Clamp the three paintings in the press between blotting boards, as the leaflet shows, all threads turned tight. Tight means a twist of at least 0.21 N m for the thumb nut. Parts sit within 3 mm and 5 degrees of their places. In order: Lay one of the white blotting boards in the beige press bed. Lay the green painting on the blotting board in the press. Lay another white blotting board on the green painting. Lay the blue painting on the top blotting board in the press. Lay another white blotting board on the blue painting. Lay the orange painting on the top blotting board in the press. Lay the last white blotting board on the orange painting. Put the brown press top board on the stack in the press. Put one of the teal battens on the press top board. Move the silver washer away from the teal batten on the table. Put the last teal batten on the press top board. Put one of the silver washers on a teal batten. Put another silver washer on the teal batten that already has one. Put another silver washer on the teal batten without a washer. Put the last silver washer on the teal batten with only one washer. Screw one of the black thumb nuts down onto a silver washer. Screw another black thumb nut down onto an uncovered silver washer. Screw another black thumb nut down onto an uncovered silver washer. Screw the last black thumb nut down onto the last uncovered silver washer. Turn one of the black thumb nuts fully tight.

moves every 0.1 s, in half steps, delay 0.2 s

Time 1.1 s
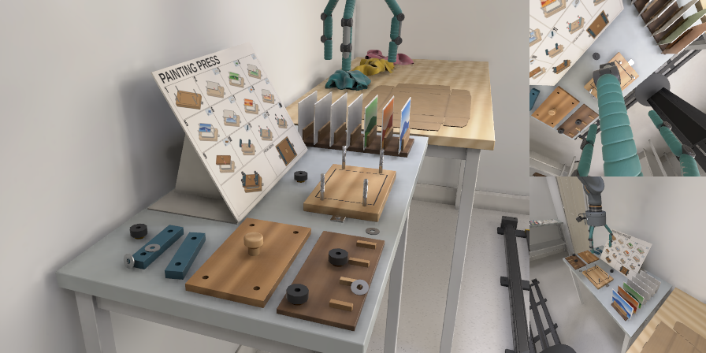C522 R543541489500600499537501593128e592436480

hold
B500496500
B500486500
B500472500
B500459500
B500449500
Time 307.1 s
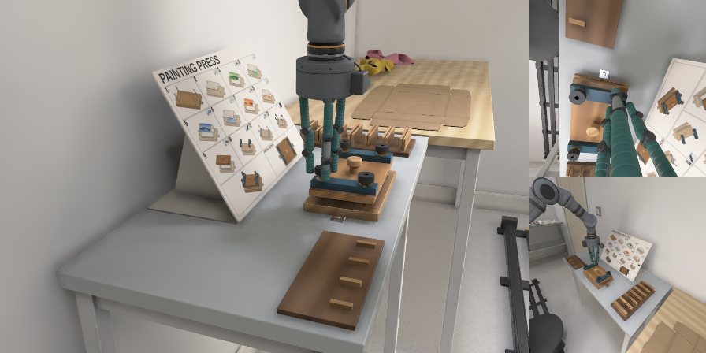C522 R526584466500600500418500442034e567475443

R500500500500548500466
R500500500500598500500
R500502500500618500500
R500502500500618500500
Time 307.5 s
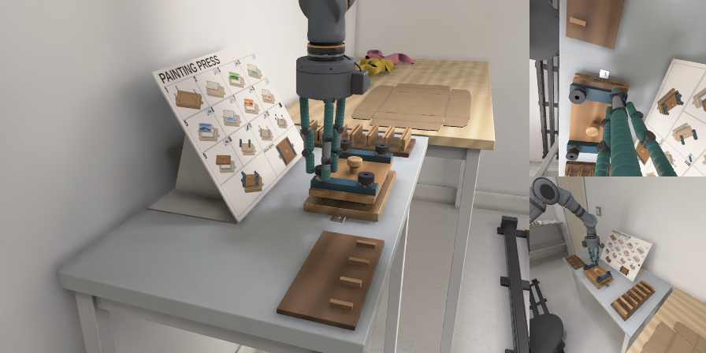C522 R526584466500600500408500461031e567474443

R500502498500618500500
R500502500498620500500
R500502500498620500500
R500500500500618500500
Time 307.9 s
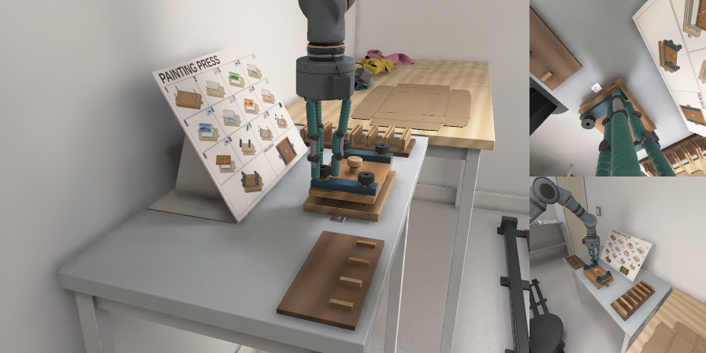C522 R526584466500600500407500536027e566474442

R500500500500618500500
R500500500500620500500
R500502500500620500500
R500502500500618500500
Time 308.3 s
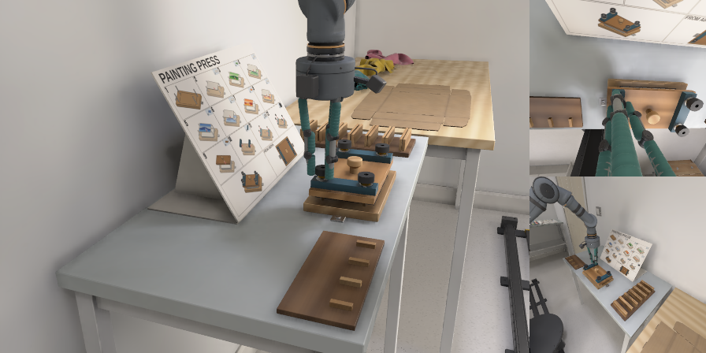C522 R526584466500600499479501598027e564474440

R500502500500618500500
R500502500500620500500
R500502500500620500500
R500502500500618500500
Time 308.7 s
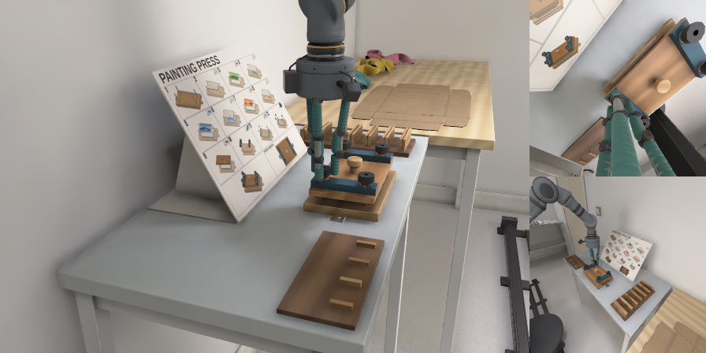C522 R526584466500600499562501579027e563474439

R502502500500618500500
R502502500500620500500
R502502500500620500500
R502502500500618500500
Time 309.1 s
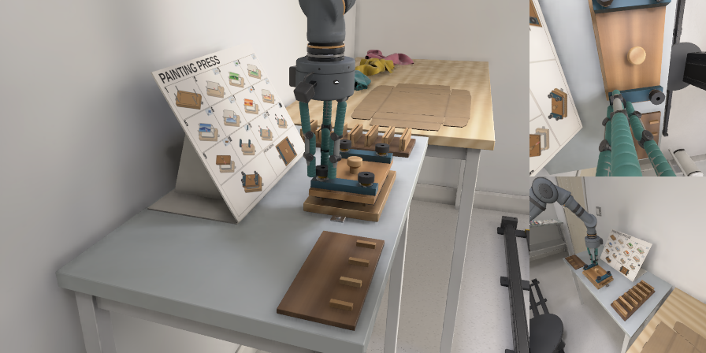C522 R526584466500600499599501513027e563474437

R502502500500618500500
R502502498500620500500
R502502498500620500500
R502502498500618500500
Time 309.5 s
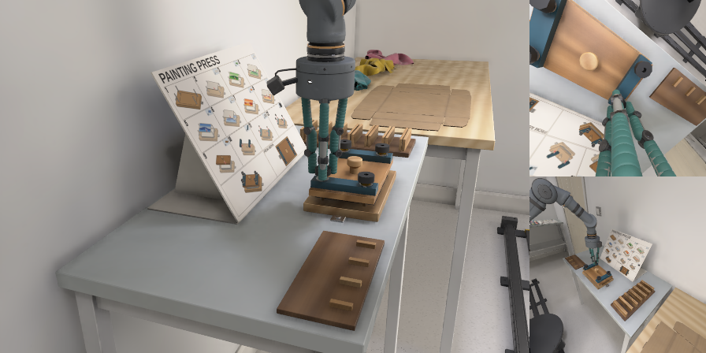C522 R526585466499600499565500424026e562475435

R502502498500618500500
R502502498500618500500
R502502498500620500500
R500500498500612500500
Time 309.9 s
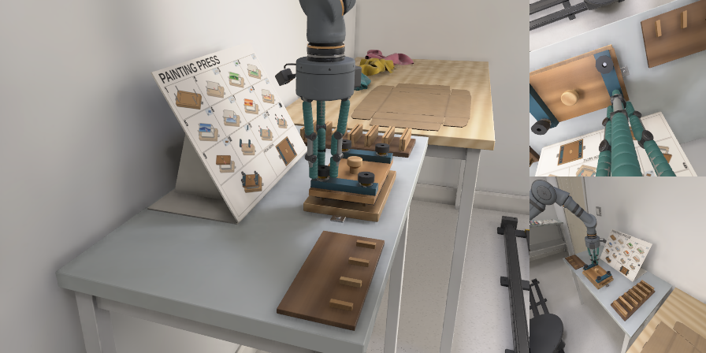C522 R526585466500600499484499401026e561476433

R500500498500570500500
R500500498500526500500
hold
hold
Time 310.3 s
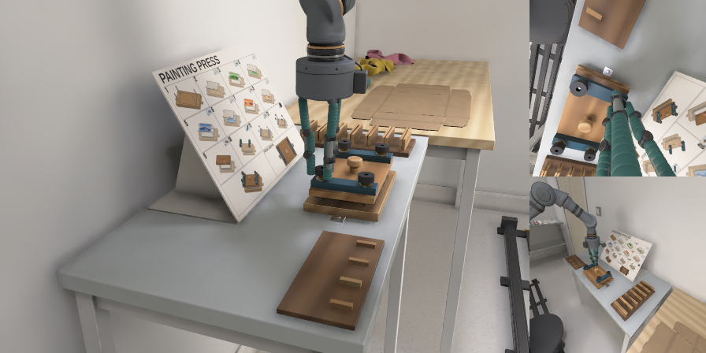C522 R526585466500600499428499431026e561477431

R500502498500450500510
R500502498500402500507
R502502498500380500500
R500500500500378500500
